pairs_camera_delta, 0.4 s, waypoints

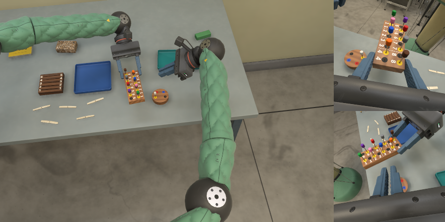R -16 -144 1134, -80 27 54, 6 -85 52, 7. L -141 -146 1206, 21 98 -2, -97 21 -10, 60. Camera 1074, -2 -53 -85

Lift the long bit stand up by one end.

R: position x=-54 y=-8 z=+21 rotation rx=+0.4 ry=-3.0 rz=+5.8 grip=+2 | L: position x=-14 y=-6 z=+6 rotation rx=+0.5 ry=+9.0 rz=+14.3 grip=-10
